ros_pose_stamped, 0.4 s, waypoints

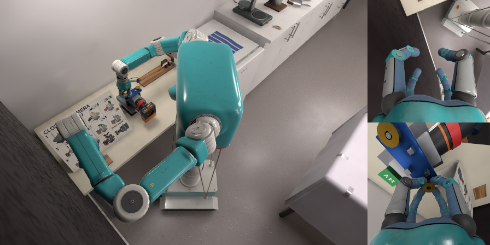R 432 -249 989, 2 2 -100, 52 85 2, 18, tips 0 -14 122, 14 0 123, 0 18 122, -18 0 122. L 442 300 1261, 0 0 -100, -29 -96 0, 53, tips 0 33 123, 33 0 123, 0 -33 123, -33 0 123. Base. Camera 136 676 2064, -4 -56 -83, -100 1 4
right_pose: {position: {x: 0.4325, y: -0.2490, z: 0.9891}, orientation: {x: 0.270, y: 0.963, z: 0.011, w: 0.006}}
right_gripper: {position: 0.0183}
right_thumb: {thumb_x: 0.0000, thumb_y: -0.0140, thumb_z: 0.1225}
right_index: {index_x: 0.0138, index_y: 0.0000, index_z: 0.1231}
right_middle: {middle_x: 0.0000, middle_y: 0.0177, middle_z: 0.1223}
right_ring: {ring_x: -0.0178, ring_y: 0.0000, ring_z: 0.1222}
left_pose: {position: {x: 0.4422, y: 0.3000, z: 1.2607}, orientation: {x: -0.989, y: 0.149, z: 0.002, w: 0.001}}
left_gripper: {position: 0.0531}
left_thumb: {thumb_x: 0.0000, thumb_y: 0.0331, thumb_z: 0.1229}
left_index: {index_x: 0.0327, index_y: 0.0000, index_z: 0.1228}
left_middle: {middle_x: 0.0000, middle_y: -0.0334, middle_z: 0.1232}
left_ring: {ring_x: -0.0330, ring_y: 0.0000, ring_z: 0.1228}
base: {forward: 0.0000, left: 0.0000, turn_left: 0.000}

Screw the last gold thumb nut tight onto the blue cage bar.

right_pose: {position: {x: 0.4319, y: -0.2465, z: 0.9887}, orientation: {x: 0.677, y: 0.736, z: 0.007, w: 0.007}}
right_gripper: {position: 0.0036}
right_thumb: {thumb_x: 0.0000, thumb_y: 0.0000, thumb_z: 0.1145}
right_index: {index_x: -0.0080, index_y: 0.0000, index_z: 0.1099}
right_middle: {middle_x: 0.0010, middle_y: -0.0041, middle_z: 0.1095}
right_ring: {ring_x: 0.0034, ring_y: -0.0005, ring_z: 0.1104}
left_pose: {position: {x: 0.4421, y: 0.3003, z: 1.2607}, orientation: {x: -0.989, y: 0.149, z: 0.002, w: 0.001}}
left_gripper: {position: 0.0530}
left_index: {index_x: 0.0323, index_y: 0.0000, index_z: 0.1229}
left_middle: {middle_x: 0.0000, middle_y: -0.0333, middle_z: 0.1232}
left_ring: {ring_x: -0.0329, ring_y: 0.0000, ring_z: 0.1228}
